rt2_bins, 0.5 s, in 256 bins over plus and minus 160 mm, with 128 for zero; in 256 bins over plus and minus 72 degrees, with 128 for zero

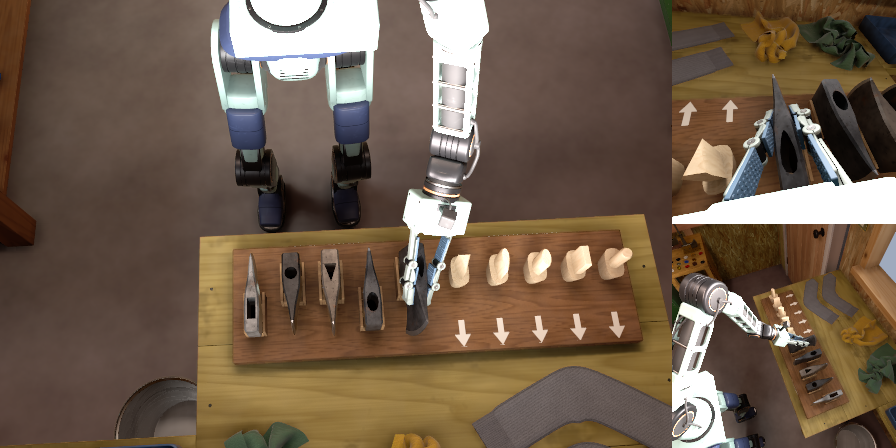R 554 204 102, 76 -22 -61, 0 -94 34, 24. Base. Camera 844 41 1262, -35 2 -94, 6 100 0

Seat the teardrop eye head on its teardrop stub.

0 127 128 152 132 128 128 255 128 128 128
